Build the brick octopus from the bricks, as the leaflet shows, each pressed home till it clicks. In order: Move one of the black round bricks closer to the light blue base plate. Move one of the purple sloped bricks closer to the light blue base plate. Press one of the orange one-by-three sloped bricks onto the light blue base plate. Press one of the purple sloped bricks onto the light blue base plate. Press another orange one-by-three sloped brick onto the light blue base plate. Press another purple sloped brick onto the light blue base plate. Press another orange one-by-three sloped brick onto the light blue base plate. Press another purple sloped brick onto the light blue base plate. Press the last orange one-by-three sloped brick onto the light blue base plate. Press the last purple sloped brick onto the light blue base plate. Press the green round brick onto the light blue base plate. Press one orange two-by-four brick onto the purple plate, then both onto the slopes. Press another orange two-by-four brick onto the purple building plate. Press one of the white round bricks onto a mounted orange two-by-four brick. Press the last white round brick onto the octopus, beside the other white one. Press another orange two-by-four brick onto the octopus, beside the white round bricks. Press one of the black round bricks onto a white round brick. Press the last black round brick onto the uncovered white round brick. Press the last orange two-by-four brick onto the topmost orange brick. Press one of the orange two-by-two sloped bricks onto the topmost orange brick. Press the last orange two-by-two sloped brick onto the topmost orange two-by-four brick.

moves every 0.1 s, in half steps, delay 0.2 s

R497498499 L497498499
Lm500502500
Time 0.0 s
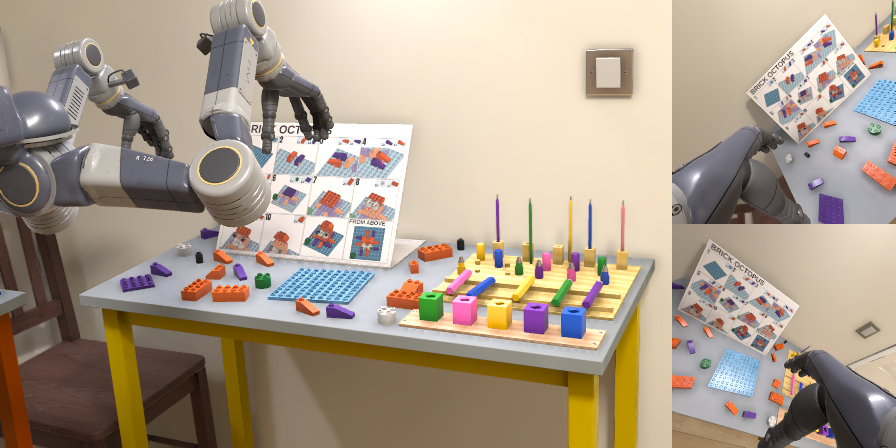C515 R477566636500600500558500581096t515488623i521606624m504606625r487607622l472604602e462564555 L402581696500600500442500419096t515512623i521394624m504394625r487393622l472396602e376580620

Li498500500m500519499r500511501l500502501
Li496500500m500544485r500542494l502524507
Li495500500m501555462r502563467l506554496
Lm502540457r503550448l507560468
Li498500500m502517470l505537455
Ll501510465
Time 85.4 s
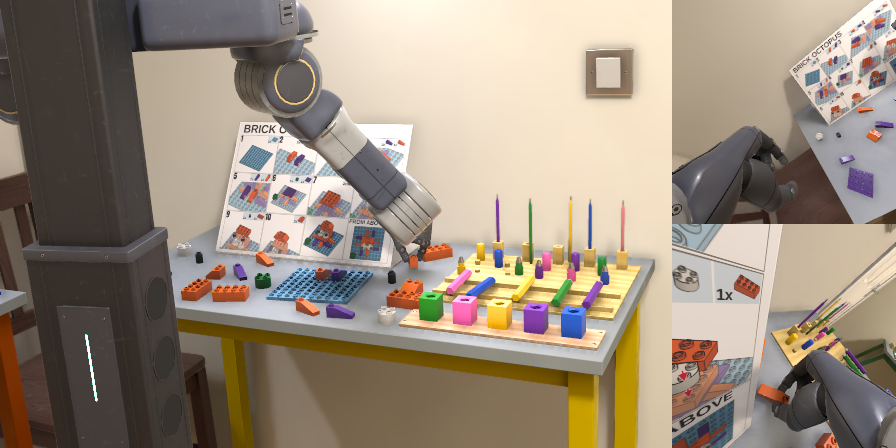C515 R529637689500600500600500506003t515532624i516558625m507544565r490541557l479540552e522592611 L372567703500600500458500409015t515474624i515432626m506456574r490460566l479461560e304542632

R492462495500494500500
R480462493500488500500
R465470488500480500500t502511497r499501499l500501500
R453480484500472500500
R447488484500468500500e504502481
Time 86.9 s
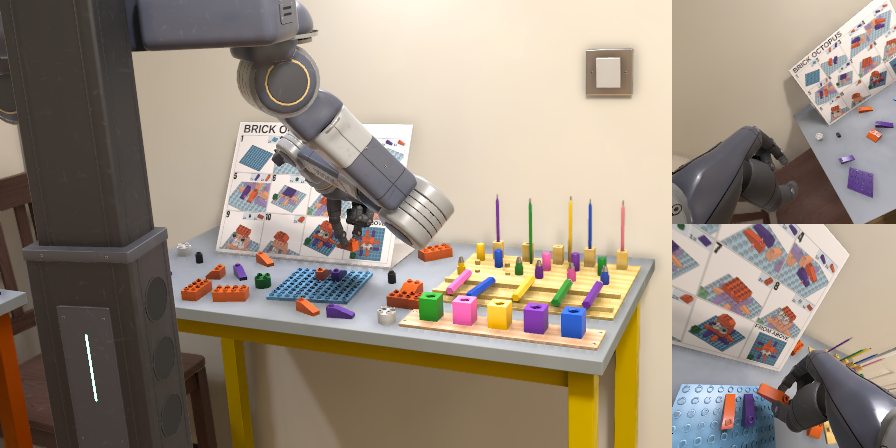C515 R499624681501600500574500567004t516532624i516558625m507545562r490543556l478542551e527591602 L372567703500600500458500409015t515474624i515432626m506456574r490460566l479461560e304542632

R449500483500468500500
R447502484500468500500e511490506
R447506484500466500500
R454514486500470500500
R463520488501478502500
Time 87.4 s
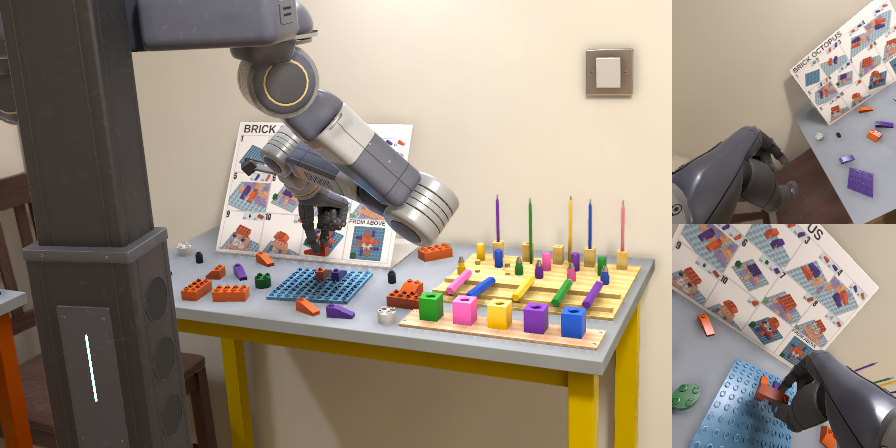C515 R483625676500600500546499589004t516532624i516558625m507545562r490543556l478542551e529590601 L372567703500600500458500409015t515474624i515432626m506456574r490460566l479461560e304542632

R477524492501486502500
R489524494500494500500
R497514497500498500500
hold
R501500497
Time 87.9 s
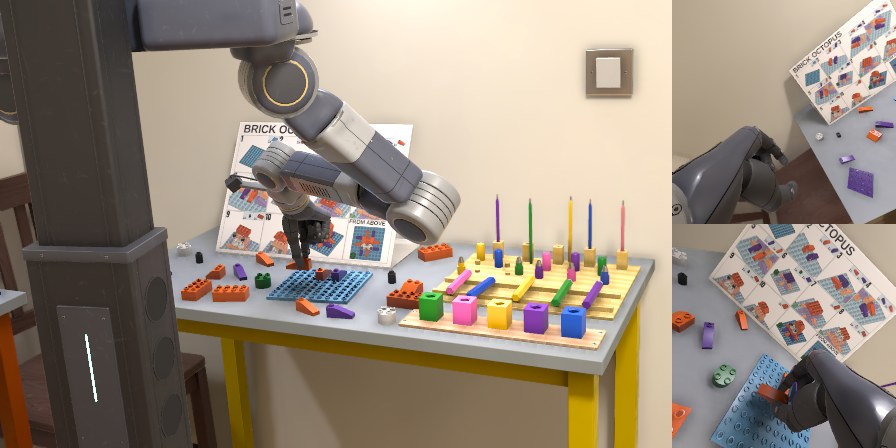C515 R476630674500600500532499595004t516532624i516558625m507545562r490543556l478542551e529589600 L372567703500600500458500409015t515474624i515432626m506456574r490460566l479461560e304542632

hold
R499500498
R500506500
R501512502500498500500
R501514502
R500514500
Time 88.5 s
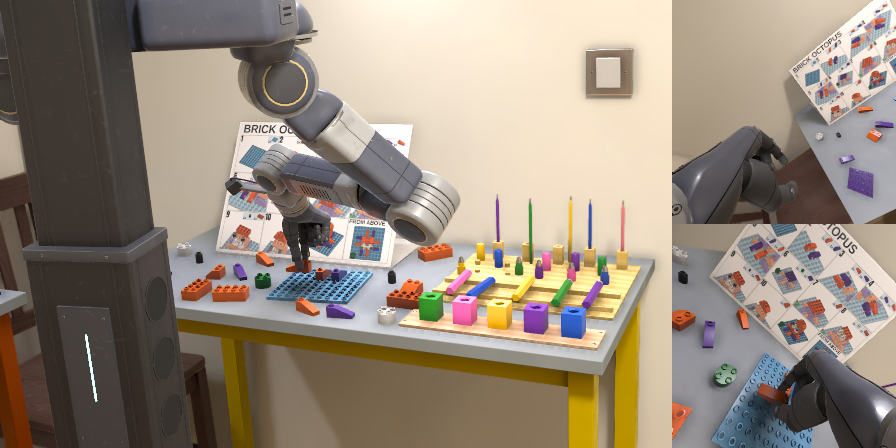C515 R476632674500600500532500595004t516532624i516558625m507545562r490543556l478542551e529589600 L372567703500600500458500409015t515474624i515432626m506456574r490460566l479461560e304542632

R499514498
R501514497
R501514497
R499512498
R499506498
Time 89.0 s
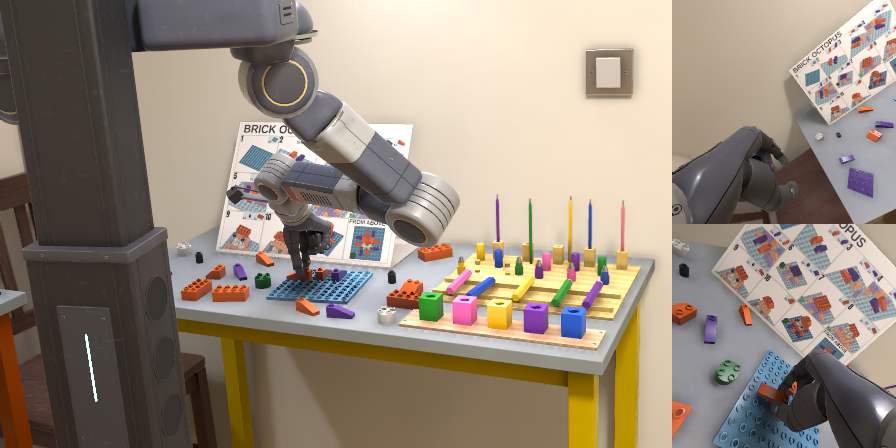C515 R476636675500600500531500595004t516532624i516558625m507545562r490543556l478542551e529590599 L372567703500600500458500409015t515474624i515432626m506456574r490460566l479461560e304542632

R502502499
R502502499500498500500
R502500499500496500500
R502500499500500500500
R503500497500504500500
